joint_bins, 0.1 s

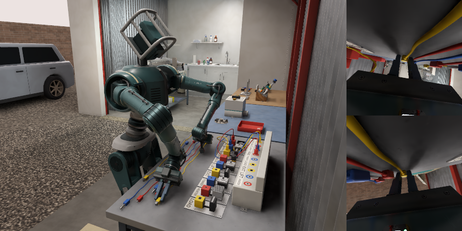R joints 84 33 -142 114 61 -100 6, 301 -359 16, 1 -83 -56, 100 1 0, 14. L joints 81 22 -137 111 71 -104 12, 296 288 15, -1 83 -56, -100 -2 0, 21. Torso joints 471. Base. Camera 695 -1114 603, -39 88 -28, 91 41 1

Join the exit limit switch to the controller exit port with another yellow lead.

128 128 128 128 128 128 128 0 128 128 128 128 128 128 128 0 128 128 128 128
